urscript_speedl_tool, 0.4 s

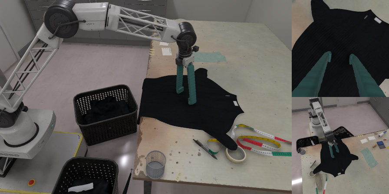R 253 769 854, 18 98 10, 50 0 -86, 90. Camera 1617, 1 68 73, 100 -1 0

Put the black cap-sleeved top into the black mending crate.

speedl(in_tool([0.004, 0.000, -0.019, 0.00, 0.00, 0.00]), a=5)
rq_move(147)
